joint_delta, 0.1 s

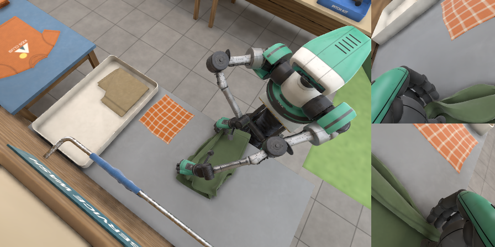R joints 105 27 -122 121 -108 87 -20, 370 -98 38, -8 16 -98, 42 -89 -18, 26, tips 15 26 125, 21 67 125, 4 68 125, -13 68 121, -28 71 109. L joints 82 -8 -87 11 112 -50 -51, 672 -30 43, 0 -1 -100, -54 84 -1, 27, tips 15 -26 124, 21 -68 125, 4 -68 125, -12 -68 121, -28 -71 110. Torso joints 259. Base. Camera 874 143 1234, -27 -31 -91, -83 55 6

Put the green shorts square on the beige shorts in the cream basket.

R507501506504509506498504t500498500i500501500m500501500r500501500l500501500 L513558456610504522569504t500502500i500498500m500498500r500498500l500498500 B500500500
